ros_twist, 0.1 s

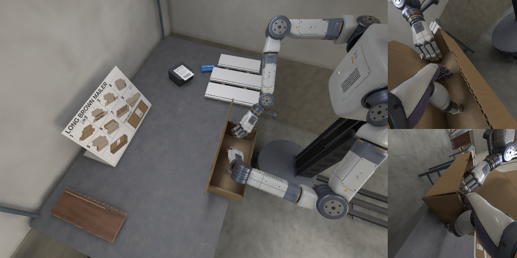R 488 113 29, 53 -1 -85, 10 99 5, 30, tips 15 24 124, 21 71 125, 4 68 125, -12 68 122, -28 70 109. L 502 293 17, 26 -5 -96, 14 99 -2, 81, tips 14 1 124, 20 -95 125, 4 -94 125, -13 -95 121, -27 -94 107. Base. Camera 610 689 982, 10 -49 -86, -98 -19 0

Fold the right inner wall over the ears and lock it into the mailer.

right_twist: {linear: {x: 0.000, y: 0.000, z: 0.000}, angular: {x: 0.00, y: 0.00, z: 0.00}}
right_gripper: {position: 0.027}
right_thumb: {thumb_x: 0.000, thumb_y: 0.015, thumb_z: -0.004}
right_index: {index_x: 0.000, index_y: 0.000, index_z: 0.000}
right_middle: {middle_x: 0.000, middle_y: 0.000, middle_z: 0.000}
right_ring: {ring_x: 0.000, ring_y: -0.014, ring_z: 0.000}
right_little: {little_x: 0.000, little_y: -0.014, little_z: 0.000}
left_twist: {linear: {x: 0.000, y: 0.000, z: 0.000}, angular: {x: 0.00, y: 0.00, z: 0.00}}
left_gripper: {position: 0.079}
left_thumb: {thumb_x: 0.000, thumb_y: 0.000, thumb_z: 0.000}
left_index: {index_x: 0.000, index_y: 0.000, index_z: 0.000}
left_middle: {middle_x: 0.000, middle_y: 0.000, middle_z: 0.000}
left_ring: {ring_x: 0.000, ring_y: 0.000, ring_z: 0.000}
left_little: {little_x: 0.000, little_y: 0.000, little_z: 0.000}
cmd_vel: {linear: {x: 0.000, y: 0.000}, angular: {z: 0.00}}
